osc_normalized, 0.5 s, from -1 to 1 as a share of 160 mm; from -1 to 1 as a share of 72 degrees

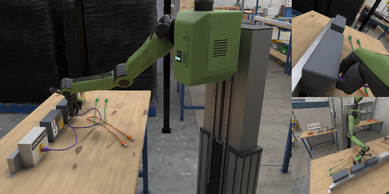R 416 -634 47, 14 -10 -99, -64 -77 -1, 8, tips 12 37 123, 25 59 126, 6 59 126, -10 43 56. Base. Camera 625 783 645, -39 -85 -35, -91 42 -2

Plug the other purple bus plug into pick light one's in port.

[-0.017, -0.006, 0.008, -0.004, 0.006, -0.004, 0.74, -0.043, -0.176, 0.073, 0.028, 0.131, 0.046, 0.002, 0.119, 0.048, 0.000, 0.000, 0.000, -0.003, 0.000, -0.001]
